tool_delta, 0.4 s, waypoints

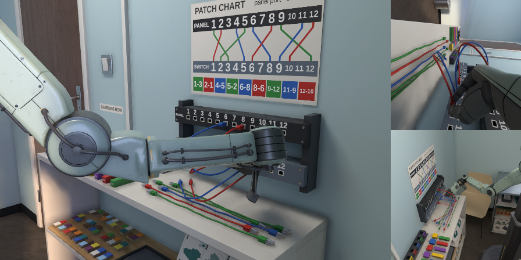R 145 289 862, 48 54 69, -77 -12 63, 1, tips 19 42 148, 21 70 150, 9 54 75, -13 51 67. Base. Camera 411, 0 20 98, 100 0 0

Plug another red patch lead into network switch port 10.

R496500503498513502499t501512497i502488496r500500500 B500500500
